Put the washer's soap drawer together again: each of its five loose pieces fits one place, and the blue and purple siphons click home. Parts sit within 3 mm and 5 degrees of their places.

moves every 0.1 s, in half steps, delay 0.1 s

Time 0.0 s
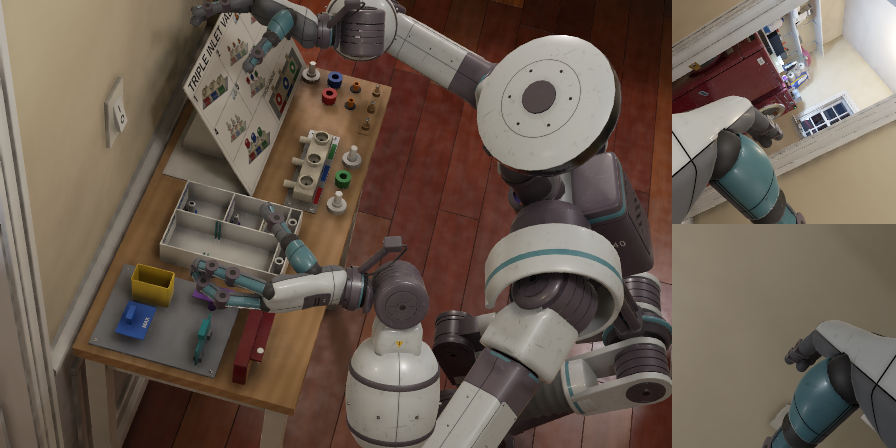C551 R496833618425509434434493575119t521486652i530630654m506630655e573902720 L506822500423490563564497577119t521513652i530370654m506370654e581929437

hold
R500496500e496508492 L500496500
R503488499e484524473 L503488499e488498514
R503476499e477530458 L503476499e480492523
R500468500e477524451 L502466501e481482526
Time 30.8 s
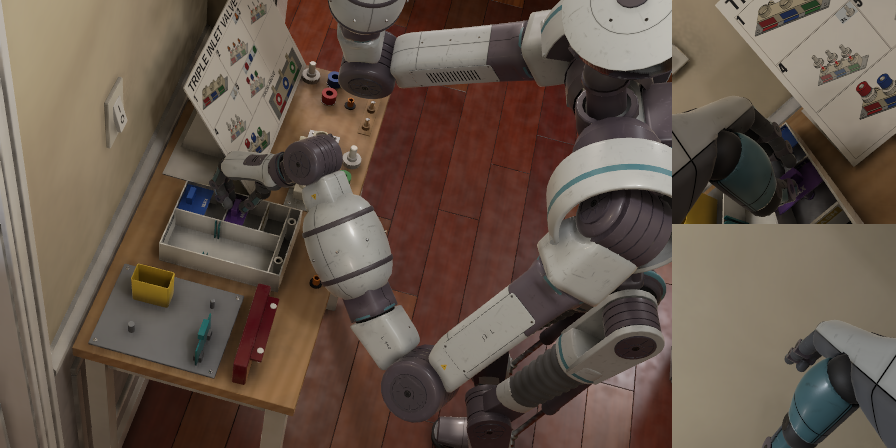C551 R495779618425509434434493574119t521486652i530630654m506630655e568886667 L506922602485599498591513461014t523460652i534424654m512427654e593925507

L488470485501482498500t499511501i500488501m498486500
L477464473504466498500t499511501i500488501m498488501
L467468459504452498500t500511501i500489500m498490501e471482515
L460476447502442497500t500511500i499489499m499490500e460472502
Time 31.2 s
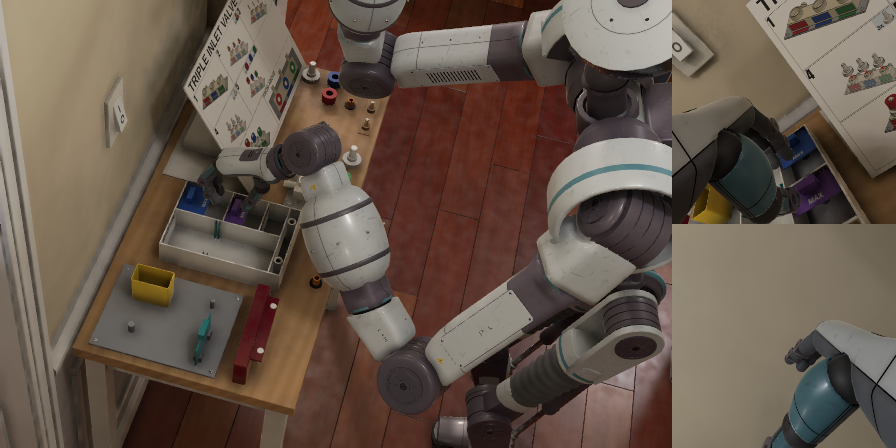C551 R495779618425509434434493574119t521486652i530630654m506630655e568886667 L502915597488599498598512481043t521473653i534409655m510411655e589924511

L456482440502438497500t500511500i499489500m499490500e462472506
L453486440505438496500m500493500e459470504
L453490440504436498500i500498500m500496500e462472511
L453492438502436497500e468478522
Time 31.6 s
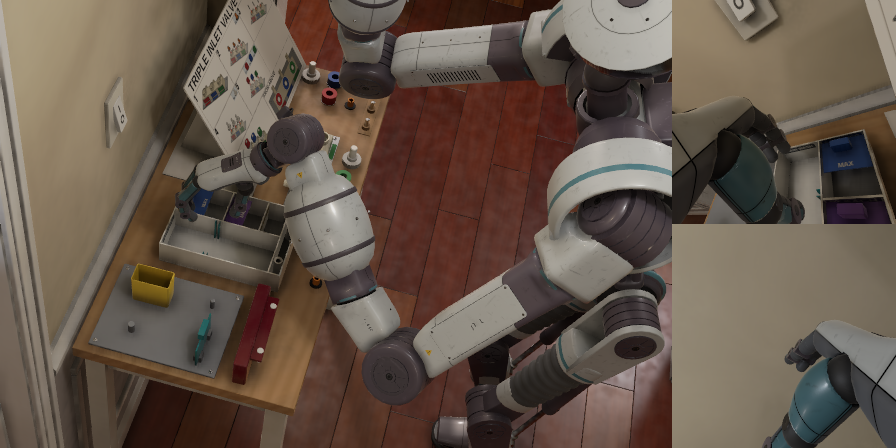C551 R495779618425509434434493574119t521486652i530630654m506630655e568886667 L491912583492600497595508531064t521484653i533399655m509400654e581918512

L454494439502438497500e474484536
L453494440502438497500e484492554
L455496444504442498500e504508592
L459498449504446498500e519516627
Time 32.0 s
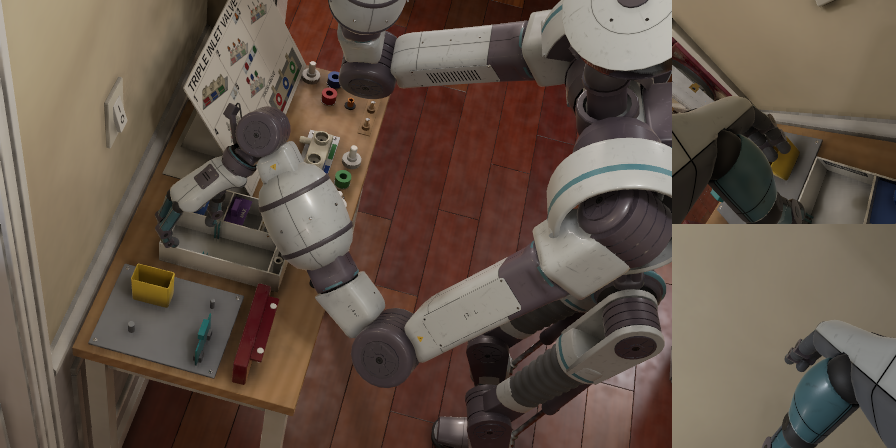C551 R495779617425509434434493574119t521486652i530630654m506630655e568886667 L482910571496600499573504568064t521484653i533400654m509400654e579916524

L460504447502446497500e519508637
L458506444499442497500e503488629
L458512441499440497500e492470607
L460520445499440497500e482462586
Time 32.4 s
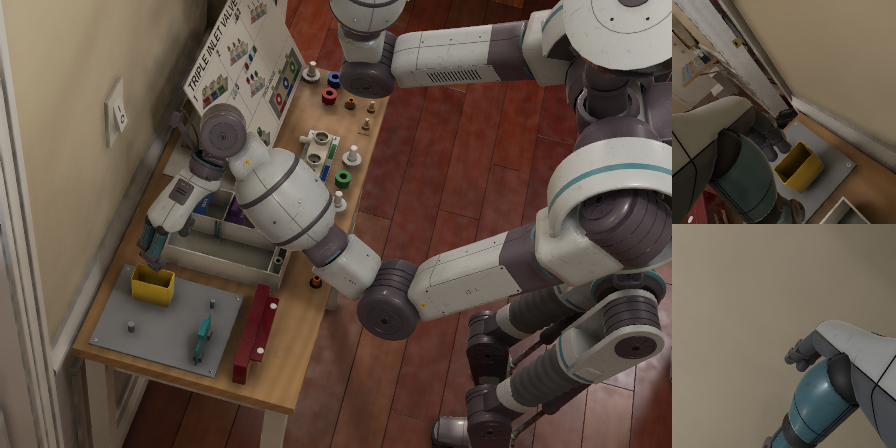C551 R495779618425509434434493574119t521486652i530630654m506630655e568886667 L474911561499600501545500590064t521484653i533400654m509400654e580915550

L468522457499452497500e480466556
L483524475498472499500e490482527
L493518488497486501500
L498508496
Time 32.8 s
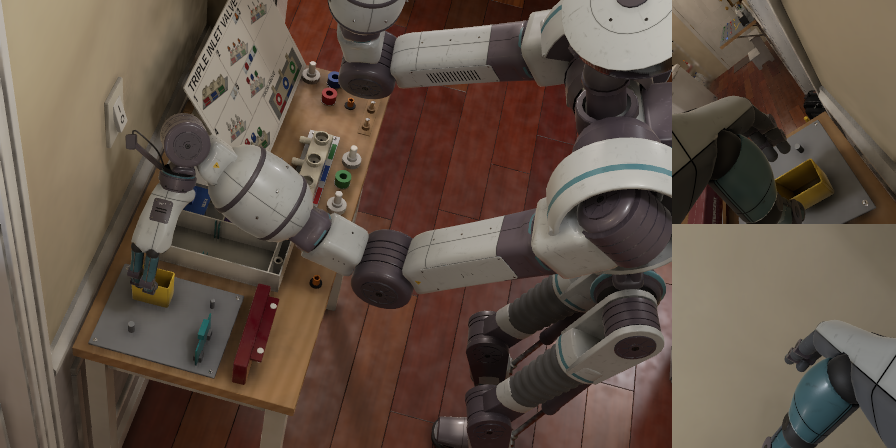C551 R495779618425509434434493574119t521486652i530630654m506630655e568886667 L470915555500600501522499598064t521484653i533400654m509400654e577910557

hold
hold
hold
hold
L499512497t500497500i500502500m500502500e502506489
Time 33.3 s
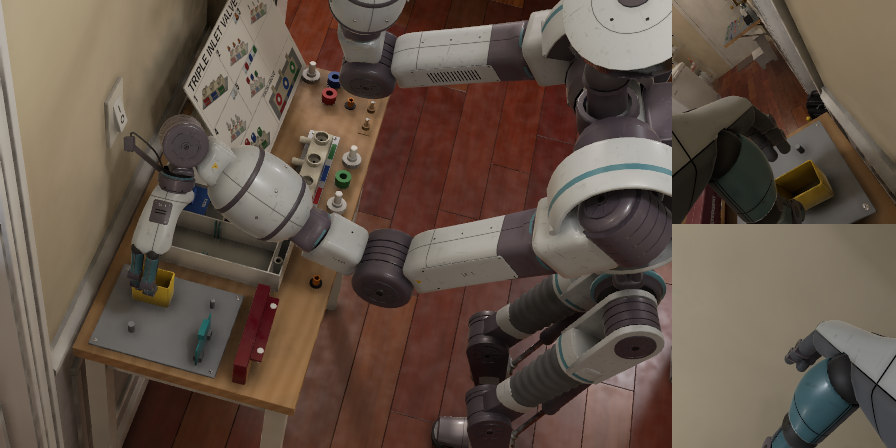C551 R495779618425509434433493574119t521486652i530630654m506630655e568886667 L469916555500600501521499598064t521484653i533400654m509400654e577910557

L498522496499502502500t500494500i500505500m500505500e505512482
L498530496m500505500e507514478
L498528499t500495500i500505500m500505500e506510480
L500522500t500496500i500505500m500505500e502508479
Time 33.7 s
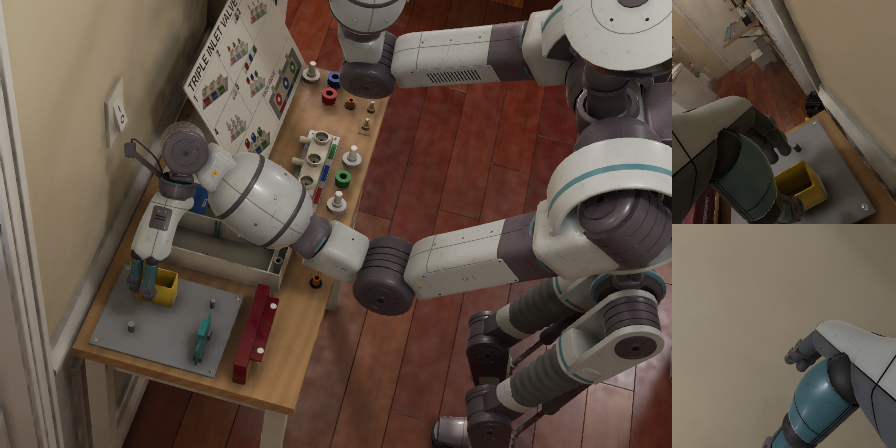C551 R495779618425509434433493574119t521486652i530630654m506630655e568886667 L469921554499600500522500598051t521478653i533406655m509406654e578912553

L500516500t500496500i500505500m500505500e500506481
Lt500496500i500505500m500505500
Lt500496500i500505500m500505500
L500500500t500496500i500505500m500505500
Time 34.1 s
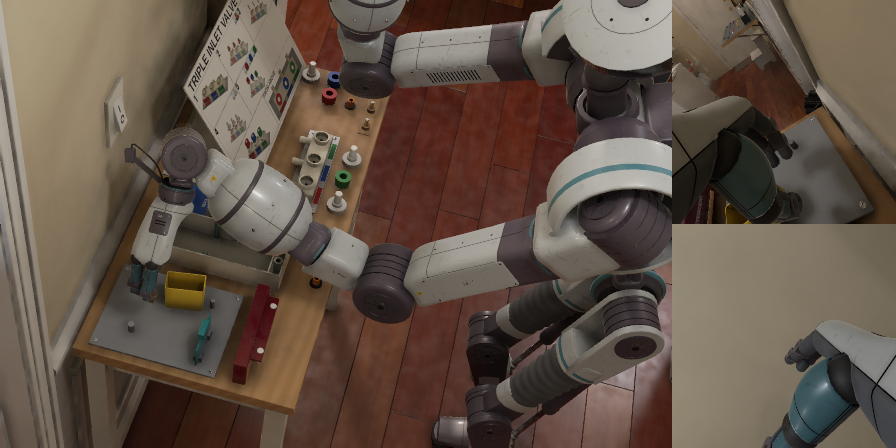C551 R495779618425509434433493574119t521486652i530630654m506630655e568886667 L469923554499600500522500598040t522473653i533412654m509413654e578912551

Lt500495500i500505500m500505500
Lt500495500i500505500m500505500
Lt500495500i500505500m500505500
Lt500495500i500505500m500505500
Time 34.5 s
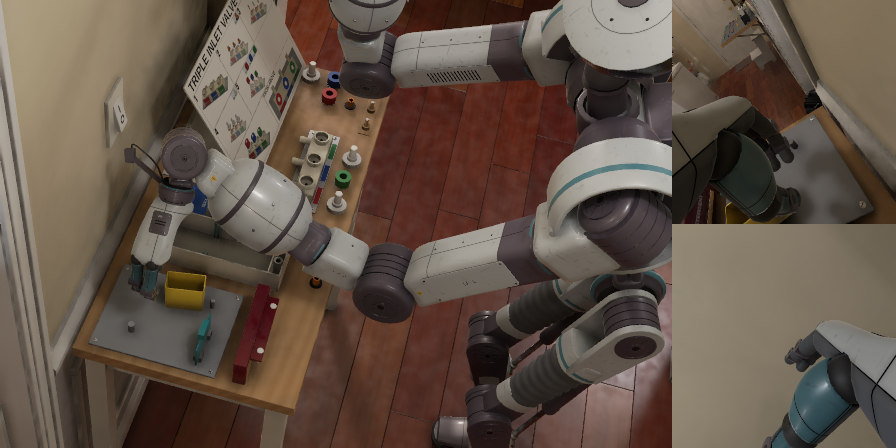C551 R495779618425509434433493574119t521486652i530630654m506630655e568886667 L469923554499600500522500598030t522468654i533418655m509418654e578912551

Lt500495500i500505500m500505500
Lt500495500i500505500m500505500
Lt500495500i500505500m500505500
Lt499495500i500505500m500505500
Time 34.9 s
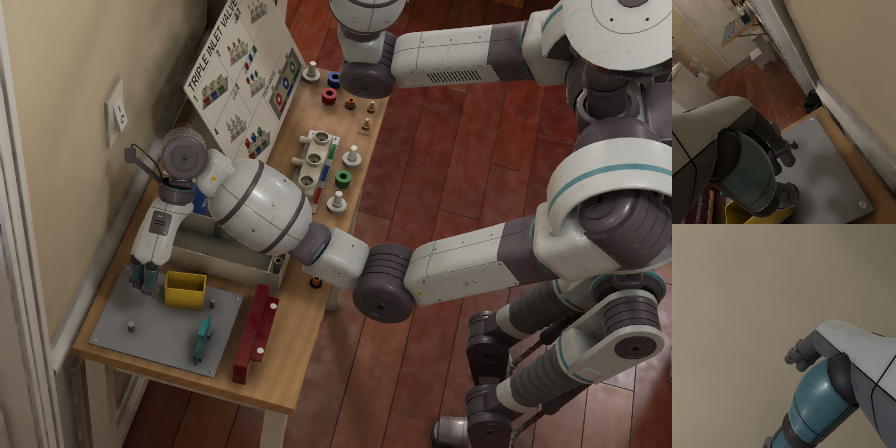C551 R495779618425509434434493574119t521486652i530630654m506630655e568886667 L469923554499600500522500598017t522462654i533424655m509425655e578912551

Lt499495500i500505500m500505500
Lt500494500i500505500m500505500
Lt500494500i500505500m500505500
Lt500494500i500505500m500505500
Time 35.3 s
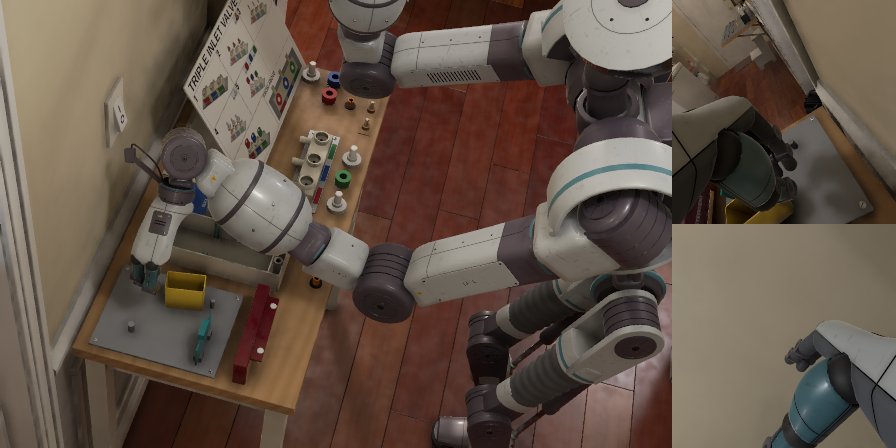C551 R495779618425509434434493574119t521486652i530630654m506630655e568886667 L469923554499600500522500598004t521455654i533431655m509431655e578912551

Lt500500499i500498500m500497500
L500492500t500506500i500493500m500492500
L500484500t500510500i500489500m500489500
L502474501500498500500t500511500i500489500m500489500e498492518
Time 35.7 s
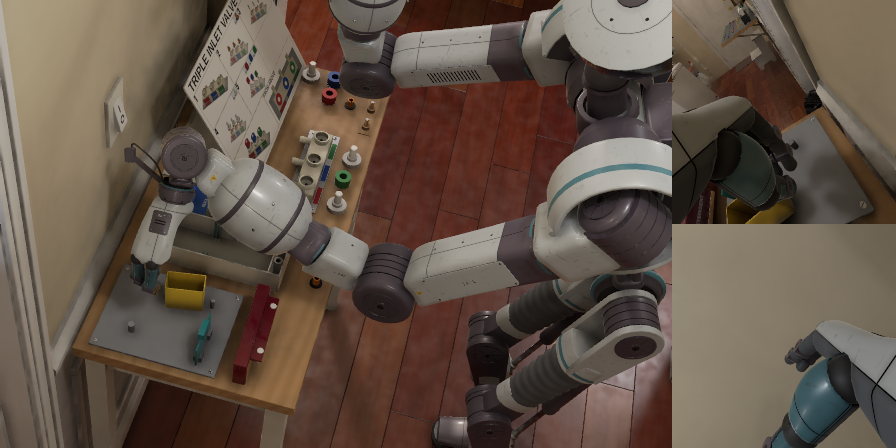C551 R495779618425509434433493574119t521486652i530630654m506630655e568886667 L469921554499600500522500598013t521459653i533426655m509425655e578912551

L506470499500496500500t500511500i500489500m500489500e502490537
L514470500500492500500t500511500i500489500m500489500e509492552
L523478498498490499500t500511500i500489500m500489500e515494553
L533486498498490499500t500511500i500489500m500489500e524500551
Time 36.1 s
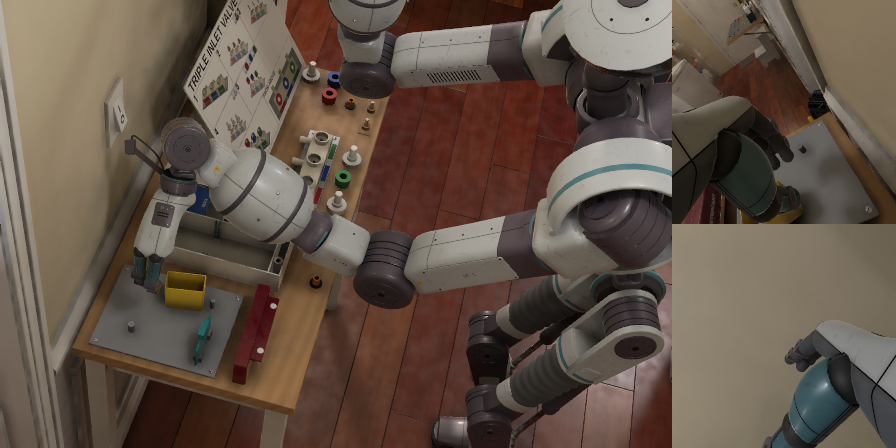C551 R495779618425509434434493574119t521486652i530630654m506630655e568886667 L472916554499600500517500599041t521472653i533411655m509411655e579910560

L535490497498490499500t500511500i500489500m500490500e526502548
L538494497498488499500t500509500i500492500m500492500e526504544
L537498495498488499500m500496500e526504541
L535500497498490499500e526506534
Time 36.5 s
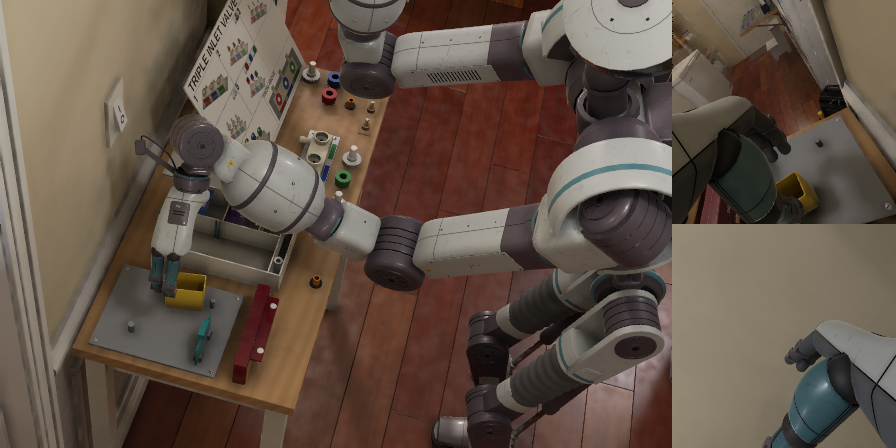C551 R495779618425509434433493574119t521486652i530630654m506630655e568886667 L480914553499600500508500600063t521484653i533400655m509400655e585911569

L534504496498492499500e526508527
L526506498
L516510498
L506508499
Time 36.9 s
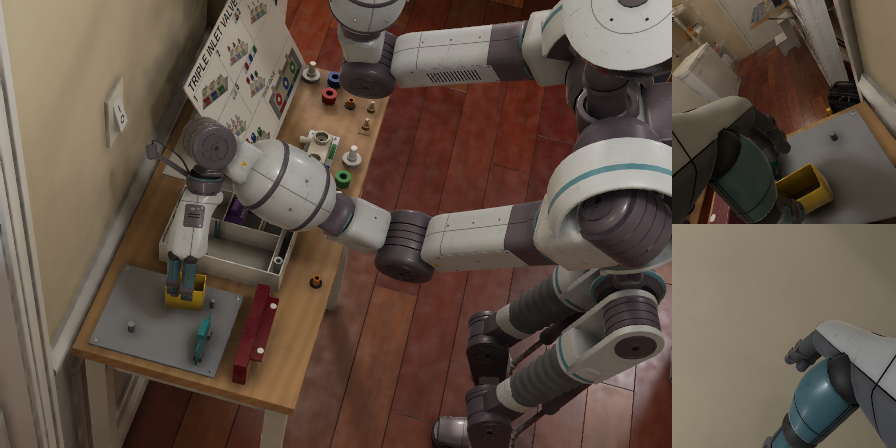C551 R495779618425509434433493574119t521486652i530630654m506630655e568886667 L485915552500600500506500600064t521484653i533400655m509400655e589913573

hold
hold
hold
L499510502t500497500i500501500m500502500e502504494
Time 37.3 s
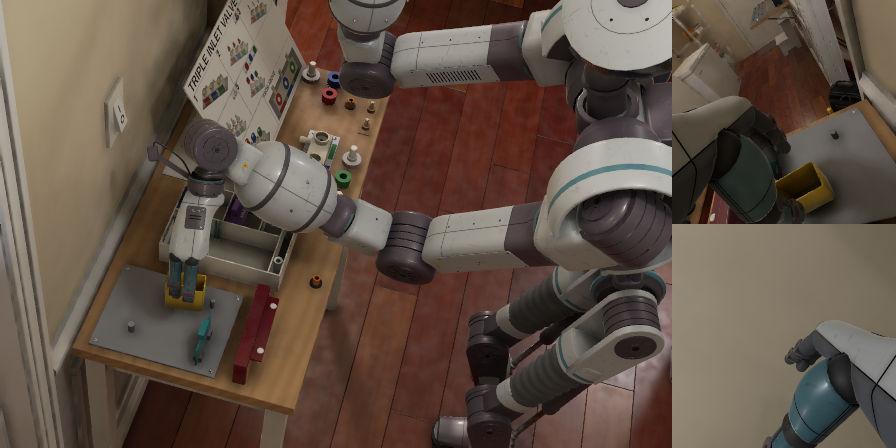C551 R495779618425509434433493574119t521486652i530630654m506630655e568886667 L485916552500600500506500600064t521484653i533400655m509400655e589913573

L499522502t500493500i500505500m500505500e504510486
L499530502t500494500m500505500e507512483
L499528502t500495500i500505500m500505500e505512484
L499522502t500496500i500505500m500505500e504510486
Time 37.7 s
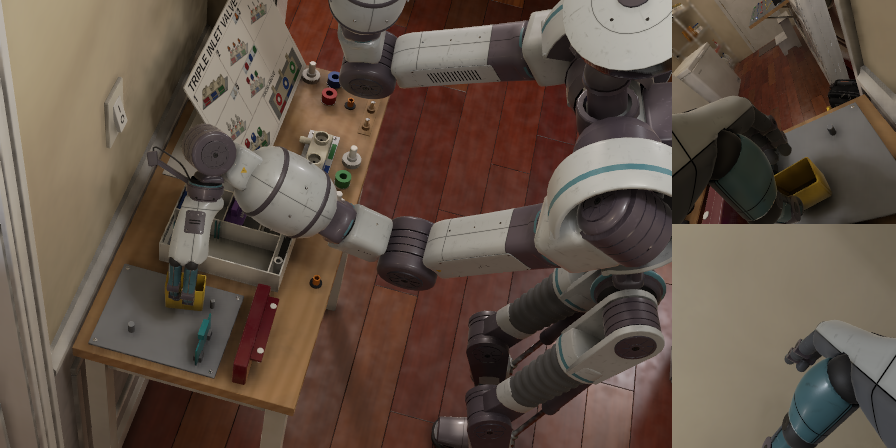C551 R495779618425509434433493574119t521486652i530630654m506630655e568886667 L484920552500600499506501600052t521478653i533405655m509406655e590915570

L500518500i500505500m500505500e503508488
Lt500496500i500505500m500505500
Lt500496500i500505500m500505500
Lt500496500i500506500m500505500
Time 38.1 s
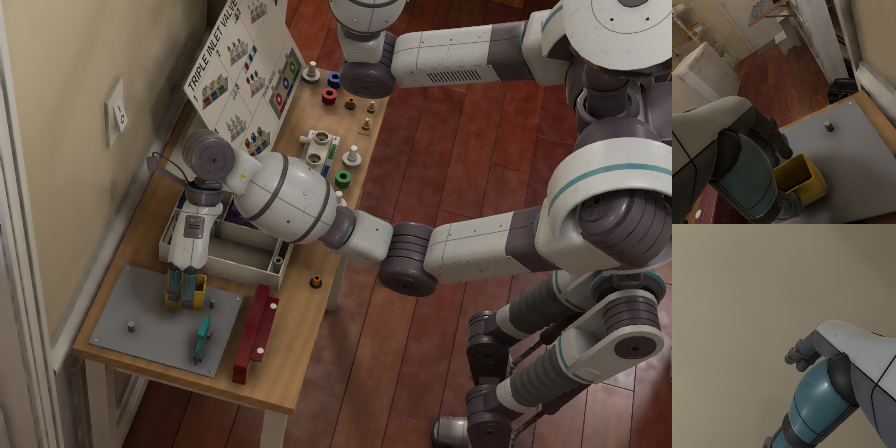C551 R495779618425509434433493574119t521486652i530630654m506630655e568886667 L484923552500600499506501600041t521474653i533411655m509412655e591916568

Lt500495500i500506500m500505500
Lt500495500i500506500m500505500
Lt500497499i500501499m500501499
Lt501491498i500503499m500503498
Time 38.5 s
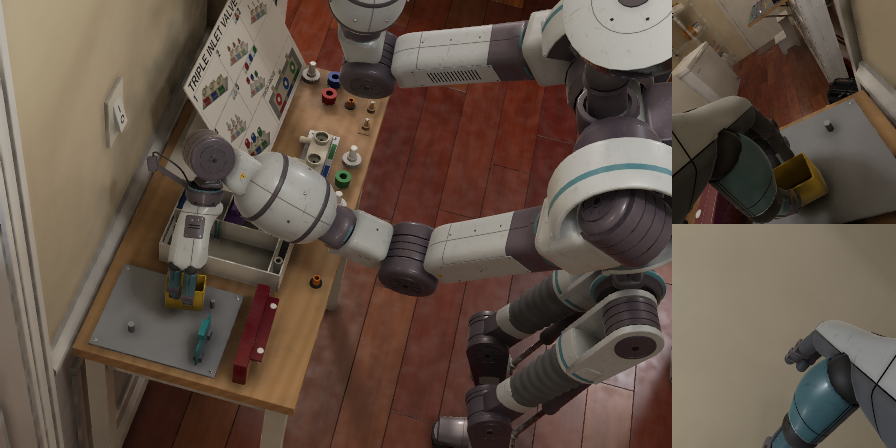C551 R495779618425509434433493574119t521486652i530630654m506630655e568886667 L484923552500600500506500600036t521472654i534415655m509415655e591916568

Lt501486497i499505499m499505498
Lt501486497i499507499m499507498
Lt501486497i499508498m499508498
L500498500t501486497m500508498
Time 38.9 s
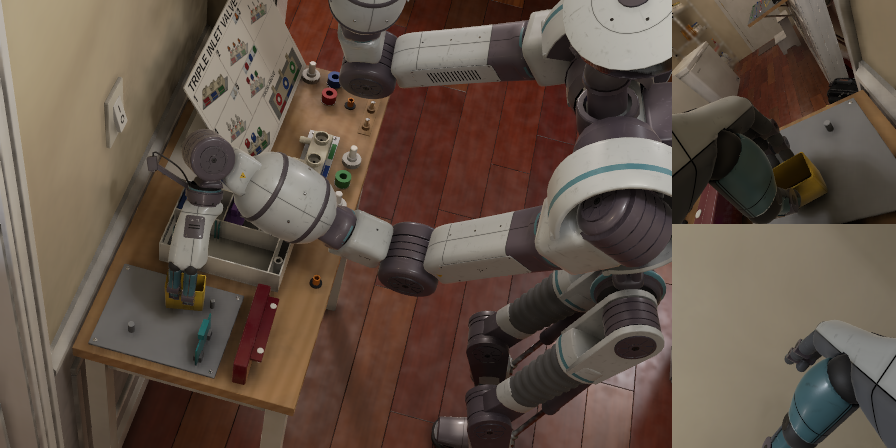C551 R495779618425509434434493574119t521486652i530630654m506630655e568886667 L484923552500600500506500600034t522471653i533416655m509416654e591916568

L502488501500502500500
L504474505500508500500
L512456515502524501500
L522446524502540501500e516518487
